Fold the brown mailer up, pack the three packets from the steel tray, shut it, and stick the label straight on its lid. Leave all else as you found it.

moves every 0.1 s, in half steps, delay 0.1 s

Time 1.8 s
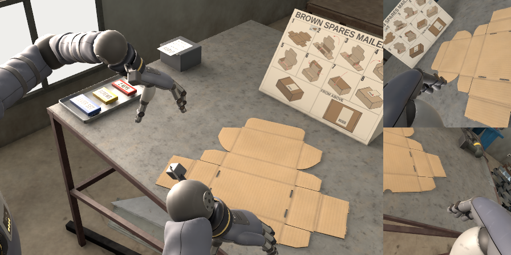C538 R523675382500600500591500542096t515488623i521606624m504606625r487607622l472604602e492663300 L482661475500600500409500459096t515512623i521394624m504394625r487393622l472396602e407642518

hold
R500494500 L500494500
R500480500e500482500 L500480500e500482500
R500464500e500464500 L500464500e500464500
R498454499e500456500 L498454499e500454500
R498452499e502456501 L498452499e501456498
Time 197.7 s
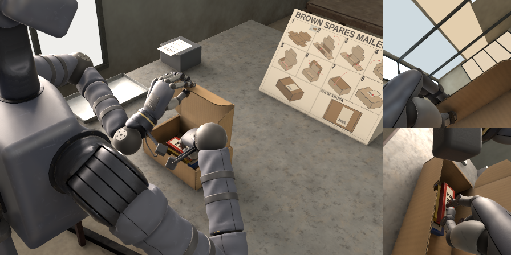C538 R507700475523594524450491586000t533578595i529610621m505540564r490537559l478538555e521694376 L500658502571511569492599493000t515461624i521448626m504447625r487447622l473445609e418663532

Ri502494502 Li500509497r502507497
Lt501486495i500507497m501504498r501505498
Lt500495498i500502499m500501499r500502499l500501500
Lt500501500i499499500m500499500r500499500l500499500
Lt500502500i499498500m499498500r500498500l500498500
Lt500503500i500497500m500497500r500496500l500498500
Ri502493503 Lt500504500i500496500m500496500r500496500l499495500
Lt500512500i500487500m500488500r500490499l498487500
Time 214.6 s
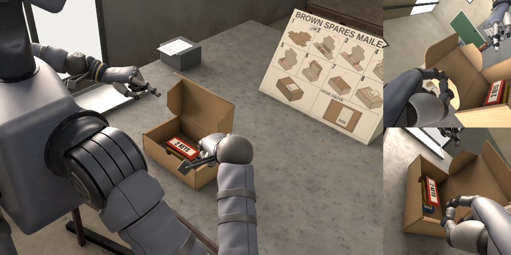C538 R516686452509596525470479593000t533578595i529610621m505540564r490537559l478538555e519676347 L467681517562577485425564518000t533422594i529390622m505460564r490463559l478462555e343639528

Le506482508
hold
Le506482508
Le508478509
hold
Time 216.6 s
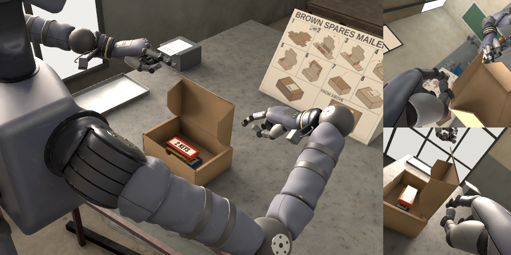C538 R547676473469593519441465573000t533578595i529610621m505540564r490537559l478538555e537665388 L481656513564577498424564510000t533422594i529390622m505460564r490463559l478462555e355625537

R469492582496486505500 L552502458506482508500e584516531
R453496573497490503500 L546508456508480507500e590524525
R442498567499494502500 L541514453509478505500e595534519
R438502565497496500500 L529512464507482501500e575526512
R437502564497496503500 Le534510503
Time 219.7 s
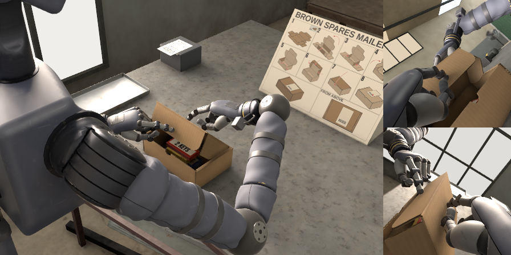C538 R513685484464592512435465567000t533578595i529612620m505540564r490537559l478538555e528676394 L477691485575564515434575506000t533422594i530390620m505460564r490462558l478462554e364661530

Ri500496502 Li498502502
R500502500i500498501 Li498502502
R497506495498498499500i500499500 L500512503i498503502
R491514489498496499500 L498528499500496503500i498503501
R482520481501502498500 L497538495
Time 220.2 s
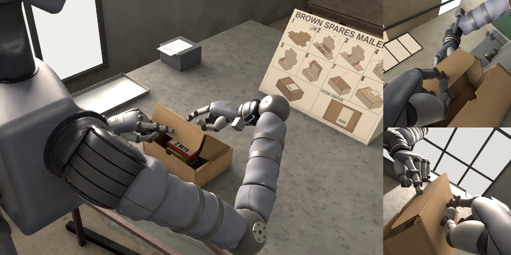C538 R513685483464592512434466567000t533578595i528612621m505540564r490537559l478538555e528677393 L477693485575565515434575506000t533422594i530390622m505460564r490462558l478462554e363662529

R475520473504512495500i501496501 L495540493i497503501
R474516469507518492500i502496501 L494536495
R472516468507520492500i502495501 L492532493
R478514476504516495500 L494524498i497500500e504508495
L499512502i497498500e506502500
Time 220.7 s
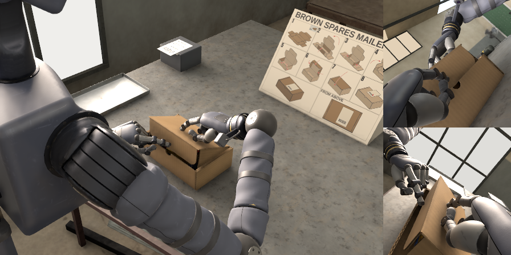C538 R506690477470593520442465574000t533578594i528610621m505540564r490537559l478538555e523682379 L475702482574565515433574505000t533422594i529394623m505460564r490462558l478462554e363666526

R497502497500500497500i502496502 Li497497499e504500501
Ri502496502
hold
Ri503497501 Li497496499
Li498495498
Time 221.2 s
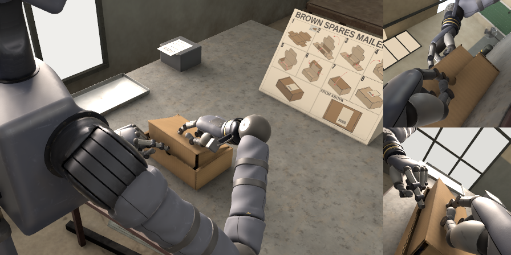C538 R506690476471593521443465575000t533578594i528609622m505540564r490537559l478538555e523682378 L474703482574565515433574506000t533422594i529394623m505460564r490462558l478462554e363666526

Le483514483
Ri503498501 Li498495498e468526467
Li498494498e467528461
Le470526461
Ri502498500 Li498494498e470528458
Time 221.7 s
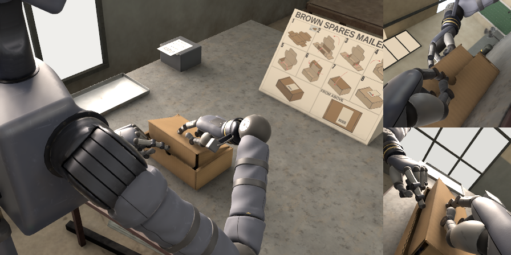C538 R506690476471593521443465575000t533578594i529609622m505540564r490537559l478538555e523682378 L474703482574566516433574506000t533422594i528391622m505460564r490462558l478462554e356671519

Ri502499500 Le473528455
Ri502498500 Le474528454
Le477528451
Le476528448
Le479526445
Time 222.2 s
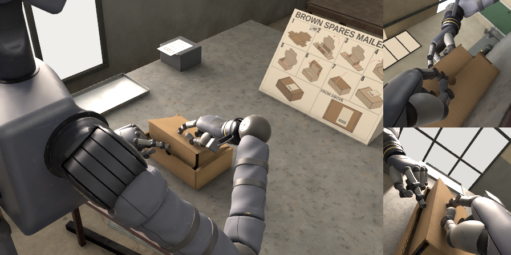C538 R506690476471593521443465575000t533578594i529610621m505540564r490537559l478538555e523682378 L475703482574565515433574506000t533422594i528390621m505460564r490462558l478462554e349678506

Li499496498e482526445
Le485524444
L500498503e488522447
L487486502497500497500i499497499e478504465
L472470502495504496500e465482483
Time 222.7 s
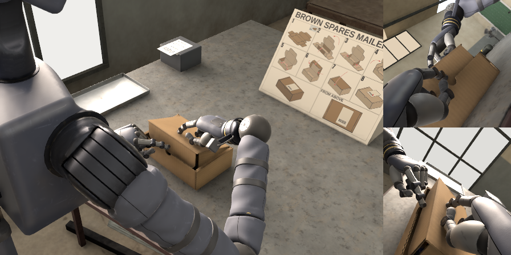C538 R506690476471593521443465575000t533578594i529610621m505540564r490537559l478538555e523682378 L473702482575565515434575505000t533422594i529388620m505460564r490462558l478462554e343683493

R494508498500504497500 L461464514494508495500e453470484
R488516492501512496500i501498501 L457468529495510493500i501503501
R486520488504516495500i500498501 L458474551495510493500
R488522487505516494500 L457480571494512495500i501503501
R489524491504516493500i500499501 L458484588491510495500
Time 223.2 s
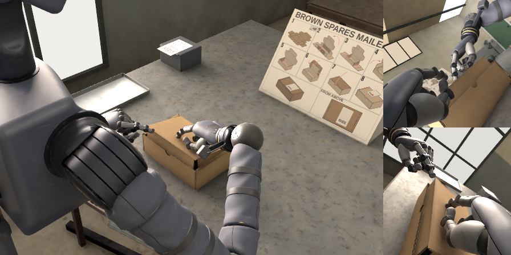C538 R504694474477594526450465579000t533578594i529609622m505540564r490537559l478538555e519685371 L462694493579561504438578508000t533422594i529389621m505460564r490462558l478462554e332677482

R491526492504516493500 L462486596492508493500e501508480
R491524492502514494500 L472488600495502493500
R494522495501510496500i500499500 L482490601494496495500
R496518499501506496500i500501500 L492494601495492496500
R497514500 L498496604497488497500
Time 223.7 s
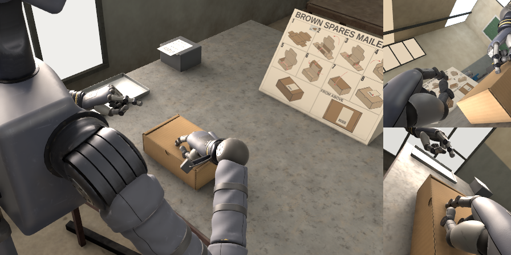C538 R502699473484594531458465584000t533578594i529610621m505540564r490537559l478538555e514687364 L455690519582557500443582503000t533422594i529390621m505460564r490462558l478462554e335679484

R500512500i500499500 L500498603497486497500
L502498602497486497500
Ri500496501 L501498572497488497500
L501500530
Ri499495502 Le504506495
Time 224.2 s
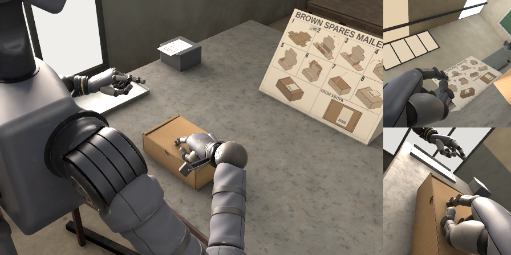C538 R502700473484593532458464583000t533578594i530612620m505540564r490537559l478538555e514687364 L456690540583556506445583495000t533422594i529390621m505460564r490462558l478462554e340681491

Ri499495502
Ri499494502 L500500500
hold
Ri499493503
hold
Ri499493503 L503502500
Ri499492503
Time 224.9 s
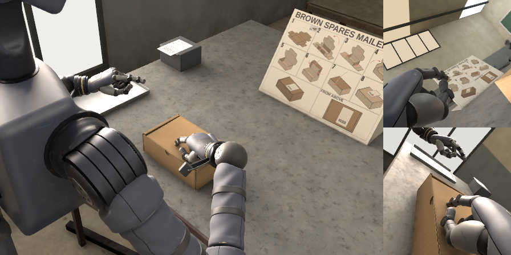C538 R502700473484593532458464583000t533578594i529612621m505540564r490537559l478538555e514687364 L456690540583556507445583496000t533422594i529390621m505460564r490462558l478462554e341682490

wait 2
Ri499492503 Lt500500501
Lt499509511i497501501m500500501r500500501
Ri499491503 Lt496533527i493502502m500499504r500500502
Lt490561531i489504502m501498507r500500504l500500502
Lt487571520i490504502m501499506r500498506l501500502
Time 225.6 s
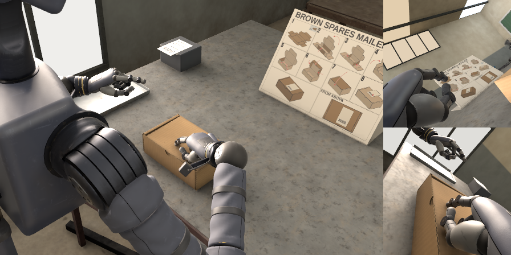C538 R502700473484593533458464583000t533578594i529611621m505540564r490537559l478538555e514687364 L456690540583556507445583496001t531441613i524390622m505459566r490462560l478462555e341682490

Ri499491503 Lt486559504i493503501m501498507l500499504
Lt490535496m500498505r500499503
Lt495516496l500499503
Ri499491503 Lr500500501
R504502498i499490503 L501500511500496500500t500492501i500506502
